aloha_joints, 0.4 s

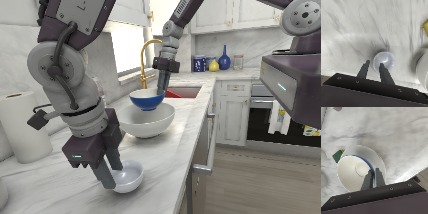R joints 9 46 92 27 36 5, 526 -188 155, 18 25 -95, -55 -78 -30, 11. L joints 16 58 86 23 40 -24, 493 242 84, 4 -25 -97, 17 -95 25, 34. Torso joints 846. Camera 266 491 347, 35 -88 -33, -94 -34 -8
[0.278, 1.012, 1.497, 0.403, 0.700, -0.418, 0.31, 0.155, 0.809, 1.605, 0.473, 0.636, 0.087, 0.10, 0.846]

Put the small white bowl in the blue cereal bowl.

[0.278, 1.011, 1.501, 0.406, 0.697, -0.422, 0.31, 0.078, 0.910, 1.597, 0.564, 0.533, 0.058, 0.00, 0.846]
